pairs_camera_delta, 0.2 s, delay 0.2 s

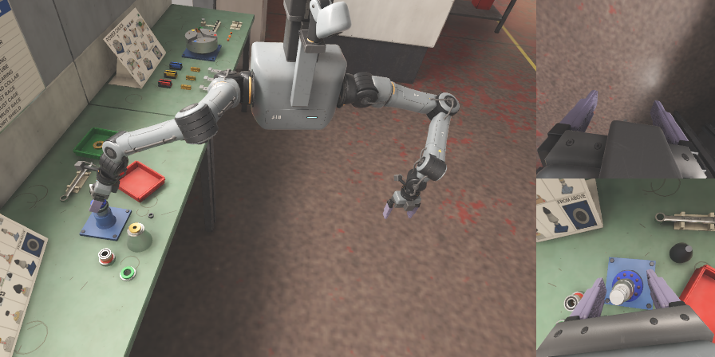R -604 76 1254, -54 63 56, -14 -73 67, 71. L 536 148 1474, -8 69 72, -99 1 -12, 94. Base. Camera 2043, 8 -69 -72

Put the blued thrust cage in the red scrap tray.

R: position x=-1 y=+0 z=+1 grip=-40 | L: position x=+0 y=+0 z=+0 | base forward=+0 left=+0 turn_left=+0.0
